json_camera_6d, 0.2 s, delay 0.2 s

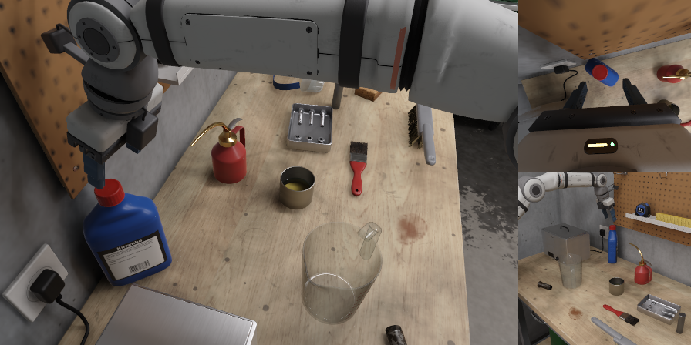R -195 -16 521, -31 55 78, 44 -64 63, 66. Camera 1546, 0 -70 -72
{"arm": {"position": [-0.195, -0.016, 0.521], "rotation": [-0.844, -0.535, 0.037, 0.436, -0.644, 0.628], "gripper": 0.066}}

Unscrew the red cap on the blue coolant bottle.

{"arm": {"position": [-0.214, 0.013, 0.547], "rotation": [-0.844, -0.535, 0.038, 0.436, -0.644, 0.628], "gripper": 0.055}}
